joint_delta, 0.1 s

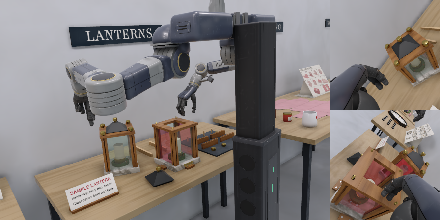R joints 81 78 -104 116 102 -55 -50, 347 -187 240, 0 2 -100, 23 97 2, 56, tips 15 11 125, 23 83 126, 7 82 125, -10 40 66, -21 39 59. L joints 94 81 -84 109 96 -63 -19, 412 341 325, 0 -1 -100, -85 52 0, 62, tips 15 -8 125, 24 -85 125, 6 -85 126, -10 -40 66, -21 -39 60. Torso joints 694. Base. Camera -525 884 591, 68 -70 -23, -73 -68 -8

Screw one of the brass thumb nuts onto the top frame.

R564491496454528476418499t500500500i500500500m500499500l501500499 L500500500500500500500499t500501500i500500500m500500500r500500500l500500499 B500500500
